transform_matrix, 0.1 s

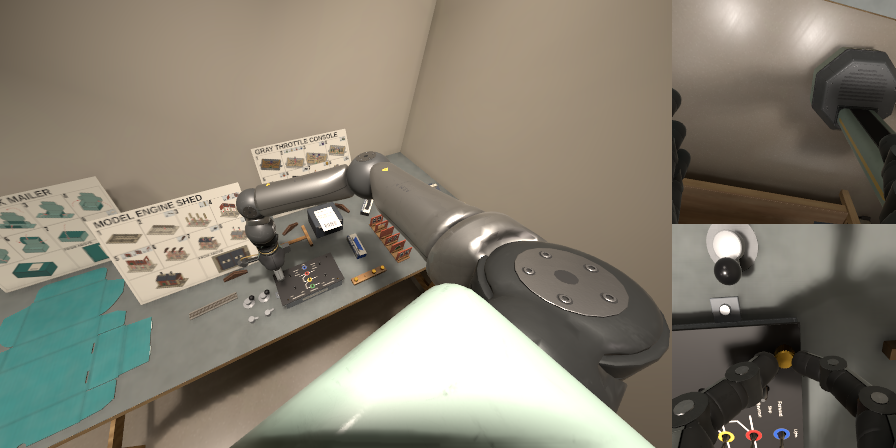R 538 -99 59, 0 -2 -100, 99 -14 1, 8, tips 0 -13 145, 23 79 144, 0 13 146, -23 89 140. L 317 483 384, 0 0 -100, 0 -100 0, 126, tips 0 76 145, 23 -74 147, 0 -74 147, -23 -74 147. Base. Head -34 49. Camera 118 -44 741, 54 -37 -75, -57 -82 0
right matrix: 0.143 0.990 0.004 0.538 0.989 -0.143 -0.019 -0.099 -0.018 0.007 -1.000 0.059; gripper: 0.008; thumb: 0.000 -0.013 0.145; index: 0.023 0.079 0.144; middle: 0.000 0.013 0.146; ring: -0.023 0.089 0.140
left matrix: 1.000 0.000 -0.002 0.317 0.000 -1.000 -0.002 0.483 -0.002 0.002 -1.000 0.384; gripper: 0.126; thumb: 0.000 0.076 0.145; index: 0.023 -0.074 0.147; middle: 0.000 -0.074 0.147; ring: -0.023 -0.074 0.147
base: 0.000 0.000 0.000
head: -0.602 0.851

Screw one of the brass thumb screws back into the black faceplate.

right matrix: -0.124 0.992 0.003 0.538 0.992 0.124 -0.015 -0.095 -0.015 0.001 -1.000 0.058; gripper: 0.009; thumb: 0.000 -0.014 0.145; index: 0.023 0.080 0.143; ring: -0.023 0.090 0.140
left matrix: 1.000 0.000 -0.002 0.317 0.000 -1.000 -0.001 0.484 -0.002 0.001 -1.000 0.384
